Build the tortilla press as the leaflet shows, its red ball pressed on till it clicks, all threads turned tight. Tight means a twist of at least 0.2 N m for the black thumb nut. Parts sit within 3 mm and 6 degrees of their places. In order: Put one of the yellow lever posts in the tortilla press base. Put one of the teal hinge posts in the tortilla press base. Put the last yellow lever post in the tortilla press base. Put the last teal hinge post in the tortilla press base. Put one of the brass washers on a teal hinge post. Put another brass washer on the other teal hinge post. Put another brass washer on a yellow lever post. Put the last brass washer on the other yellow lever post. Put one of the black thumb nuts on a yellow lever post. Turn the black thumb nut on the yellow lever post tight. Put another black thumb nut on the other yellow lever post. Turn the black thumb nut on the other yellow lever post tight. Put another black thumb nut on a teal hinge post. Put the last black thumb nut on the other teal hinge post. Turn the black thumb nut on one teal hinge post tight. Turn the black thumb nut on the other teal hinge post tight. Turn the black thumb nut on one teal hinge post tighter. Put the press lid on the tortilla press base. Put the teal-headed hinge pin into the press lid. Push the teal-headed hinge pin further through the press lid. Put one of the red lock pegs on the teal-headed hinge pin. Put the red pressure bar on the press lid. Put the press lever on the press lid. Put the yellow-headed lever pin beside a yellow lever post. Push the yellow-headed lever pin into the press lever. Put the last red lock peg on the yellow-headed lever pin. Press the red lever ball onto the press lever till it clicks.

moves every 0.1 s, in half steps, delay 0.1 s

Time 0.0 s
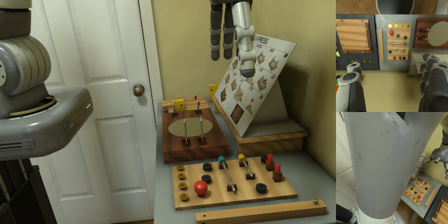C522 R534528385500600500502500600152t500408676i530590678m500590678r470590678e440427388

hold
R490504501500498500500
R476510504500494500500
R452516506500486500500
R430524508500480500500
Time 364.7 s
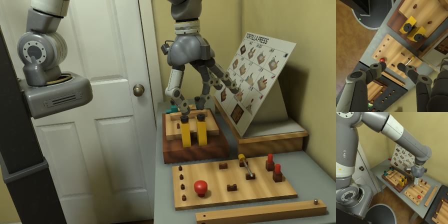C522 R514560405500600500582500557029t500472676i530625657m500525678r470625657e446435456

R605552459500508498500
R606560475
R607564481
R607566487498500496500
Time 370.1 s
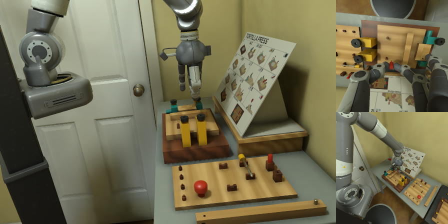C522 R515570466501600500489500599008t500482675i530595676m500513678r470595676e443434468

R498522617502474500500
R507520610500486500500
R512522597
R509528561502500500500
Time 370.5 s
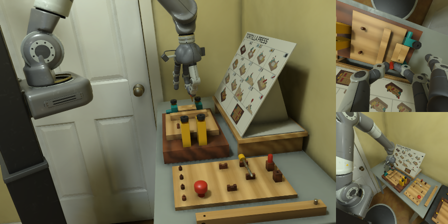C522 R515575491500600500472501596008t500482675i530595676m500513678r470595676e445436476

R504532526
R502520504502500500500
hold
hold
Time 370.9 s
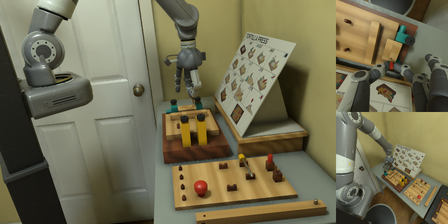C522 R516580497500600500472500596008t500482675i530595676m500513678r470595676e450440481

hold
hold
hold
hold
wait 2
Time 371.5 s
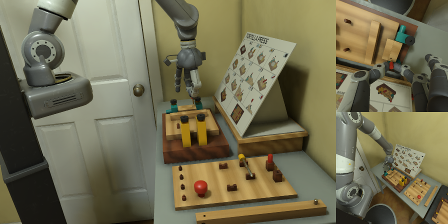C522 R516580497500600500472500596008t500482675i530595676m500513678r470595676e450440481

R500502498500500502500
R498506498500500504500
R498508496500500504500
R498510498
R498510500
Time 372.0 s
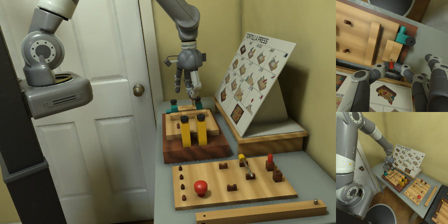C522 R516581497498600501472499596008t500482675i530595676m500513678r470595676e451441481

R498510500
R500510500
R500510500
R500510500
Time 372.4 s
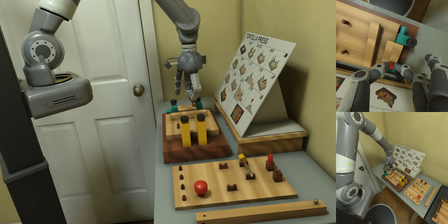C522 R516584497498600501472499596008t500482675i530595676m500513678r470595676e453442481

R500510500
R500510500
R500510500
R500510498
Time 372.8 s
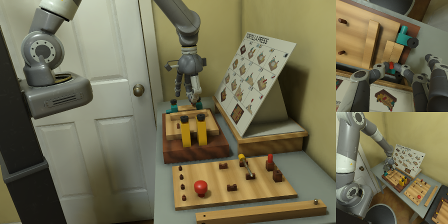C522 R516586497498600501472499596008t500482675i530595676m500513678r470595676e454443481

R500512498
R500508500
R500504500
R500500500
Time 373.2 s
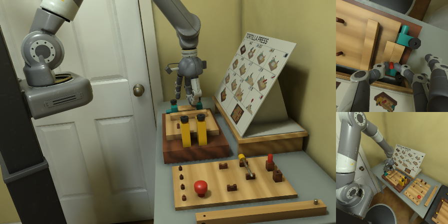C522 R516588497498600501472499596008t500482675i530595676m500513678r470595676e455444482

hold
hold
Rt500504499m500493498
R500498500t500499500m500499500
